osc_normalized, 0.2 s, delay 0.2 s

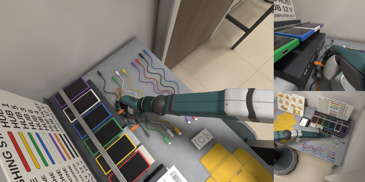R 637 540 24, -2 62 -78, 100 0 -2, 1, tips 15 36 106, 18 58 108, 6 45 63. Base. Camera 475 522 719, 27 -15 -95, -61 -79 -5

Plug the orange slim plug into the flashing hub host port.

[-0.004, 0.021, 0.003, -0.009, 0.001, 0.018, 1.00, 0.000, 0.000, 0.000, 0.000, 0.000, 0.000, 0.000, 0.000, 0.000, 0.000, 0.000, 0.000]
